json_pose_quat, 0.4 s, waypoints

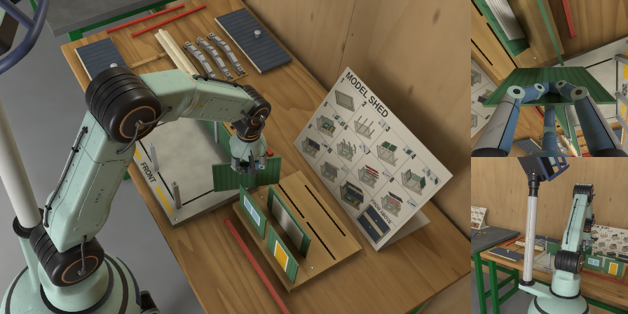R 459 73 136, 1 3 -100, -62 79 1, 0, tips 0 -8 145, 6 2 145, -10 6 147. Base. Camera 60 -569 1218, 29 51 -81, 87 -49 0
{"arm": {"position": [0.459, 0.073, 0.136], "rotation": [0.011, -0.326, 0.945, 0.011], "gripper": 0.000, "thumb": [0.000, -0.008, 0.145], "index": [0.006, 0.002, 0.145], "middle": [-0.010, 0.006, 0.147]}, "base": [0.000, 0.000, 0.000]}

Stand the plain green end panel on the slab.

{"arm": {"position": [0.400, 0.094, 0.136], "rotation": [0.009, -0.478, 0.878, 0.016], "gripper": 0.013, "thumb": [0.000, 0.009, 0.134], "index": [-0.015, -0.004, 0.132], "middle": [0.015, -0.010, 0.128]}}
